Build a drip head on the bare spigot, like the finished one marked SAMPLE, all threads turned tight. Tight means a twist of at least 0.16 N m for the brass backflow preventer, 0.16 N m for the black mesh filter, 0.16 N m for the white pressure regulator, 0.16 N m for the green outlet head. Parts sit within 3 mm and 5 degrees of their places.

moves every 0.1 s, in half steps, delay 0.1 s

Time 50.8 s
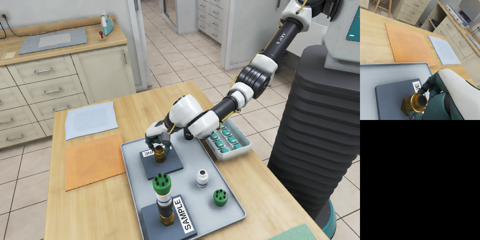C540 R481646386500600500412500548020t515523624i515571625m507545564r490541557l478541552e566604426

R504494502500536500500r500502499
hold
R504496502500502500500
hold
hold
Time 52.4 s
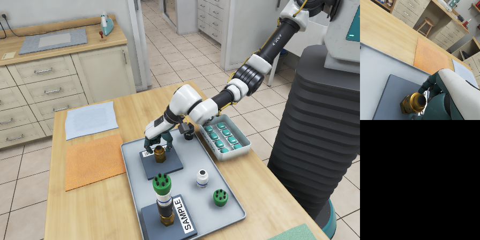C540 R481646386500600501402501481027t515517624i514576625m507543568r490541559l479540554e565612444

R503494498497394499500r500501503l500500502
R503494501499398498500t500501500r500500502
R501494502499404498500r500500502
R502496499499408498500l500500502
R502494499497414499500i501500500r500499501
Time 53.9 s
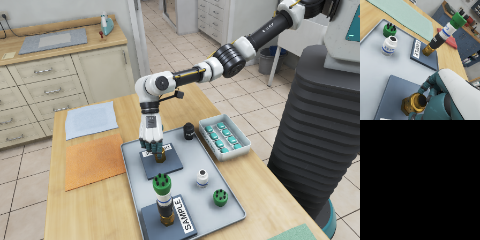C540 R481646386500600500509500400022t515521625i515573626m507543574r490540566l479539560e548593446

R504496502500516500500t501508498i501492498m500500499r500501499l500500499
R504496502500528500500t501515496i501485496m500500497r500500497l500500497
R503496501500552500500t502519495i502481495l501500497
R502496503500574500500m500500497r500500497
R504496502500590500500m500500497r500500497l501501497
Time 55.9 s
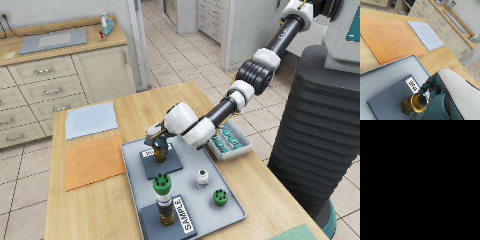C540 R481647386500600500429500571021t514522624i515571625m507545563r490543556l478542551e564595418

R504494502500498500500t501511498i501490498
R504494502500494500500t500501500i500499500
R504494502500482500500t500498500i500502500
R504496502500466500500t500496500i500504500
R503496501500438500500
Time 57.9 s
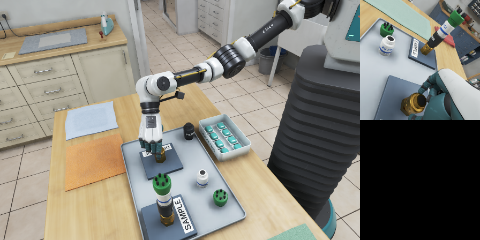C540 R481647386500600500509500400027t514517624i515576626m506543574r490541566l479539560e547593445

hold
hold
hold
hold
R504498499
hold
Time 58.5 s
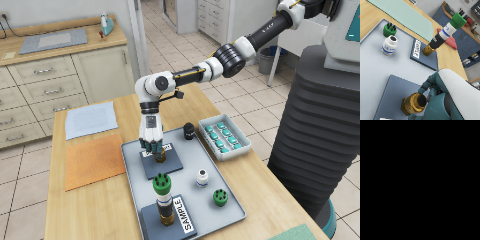C540 R481646386500600500509500400027t514517624i515576626m506543574r490541566l479539560e547593445

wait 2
R506496501500502500500t500505500i500494500
hold
R504494502500504500500i500494500
R504494502500506500500t501500500i500498500
R504494502500516500500t501509498i501489497m500500499r500500498l500500499
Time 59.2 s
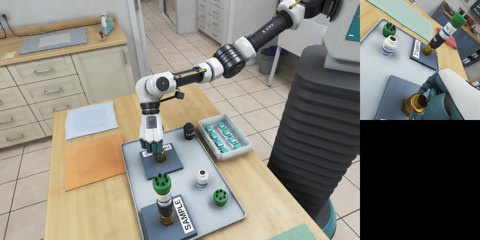C540 R481647386500600500508500400022t514521624i515572626m506543574r490541566l479539560e548594446

R504496502500528500500t502518496i503480495m500500497r500500497l500500497
R504496502500550500500t503524493i504475492l501500497
R502496503500572500500i503476493m500500497r500500497
R504496502500586500500t503524493i503476492m500500497r500500497l501501497
R504496502500592500500t503523494i503475492m500500497
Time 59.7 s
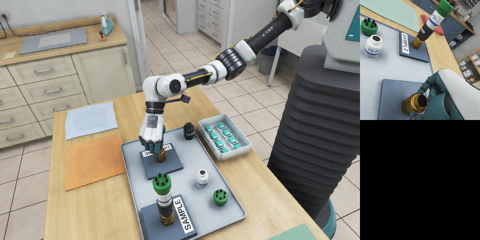C540 R481647386500600500476500403019t514523624i516570625m506543571r490541563l479539557e552601454

R503496501501598502500m500500497r500500497l500500498
R503496501501600502500m500500497r500500497l500500498
R504496499500608500500
R503494501500612500500m500500497r499501497l500501498
R503494501501594502500
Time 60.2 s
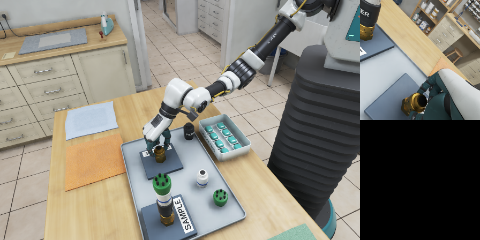C540 R481647386500600500413500452019t515523624i516570625m506544566r491540559l479540553e562611451

R503494501503566501500
R504496502502548499500m500501498r500501499l500501499
R504494502500542500500
R504494502500534500500t507524493r500501499
R504494502500524500500
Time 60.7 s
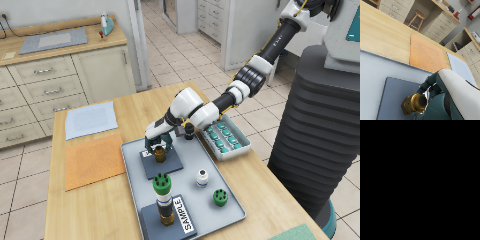C540 R481647386500600499400500508020t511523624i517570625m506544563r490542557l478541551e567611437

R504494502502516499500t510524494i501476492m500501500r500501499
R503496501500498500500
hold
hold
R504494502
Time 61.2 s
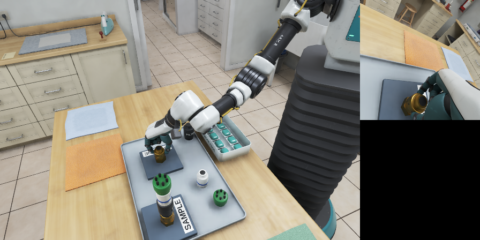C540 R481647386500600499401500515020t512522624i516570625m506545563r490543556l478541551e567610435

hold
R504496502500502500500t510525493
R504496502500508500500
R504494502500516500500
R504494499500522500500
R504494499500524500500
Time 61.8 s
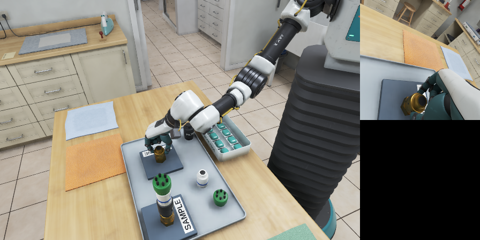C540 R481647386500600499402500519020t513522624i516570625m506545563r490543556l478541551e567609434

R504496499500520500500
R503496501500500500500
Rt511525493i502477493
hold
hold
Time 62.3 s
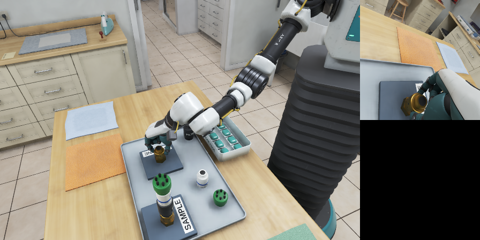C540 R481647386500600499403500526020t514522624i516570625m506545563r490543556l478541551e567608432

hold
Rt509524493i502478493
R503496501500500500500t505511498i501489498
R504496502500498500500t500499500i501500500
R504496502500498500500t500498500i501502500
R504494502500496500500t500496500i500504500
R503484501501490502500t500489500i499511500m500499503r500499502l500499502
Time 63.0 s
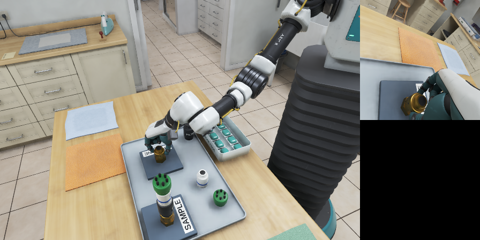C540 R481647386500600499403500524023t514521624i516572625m506545563r490543556l478541551e567609433

R503472501503480501500t501488500i500514500m500498507r500499504l500499503
R503456501504458499500t501492500i500509500m500498507r500497505l501497504
R504446502507436500500m500499507r500499506l501499505
R511444510510418501500m500500505r500500504
R518452517511412502500r500500504l500500503
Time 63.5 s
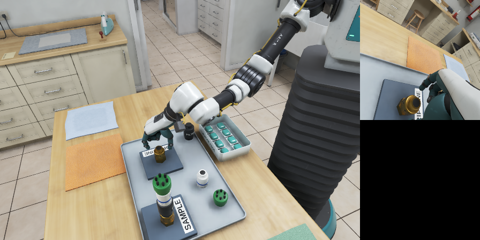C540 R481640386500600503400500498040t515509624i515585625m506543571r490540561l479539555e565610438

R525462524509410503500
R529472526508412505500l500500502
R531478530509412506500r500500501
R532482531507410507500
R534486533505410508500
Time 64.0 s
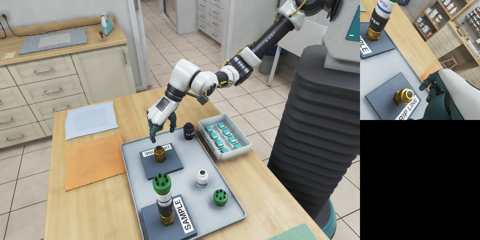C540 R486632392491599509428500430040t515509624i515585626m506543574r490540565l479539559e559609461

R535490535503412508500
R535492535503412508500
R534494537501412509500
R534496537499414510500
R532500539498418508500
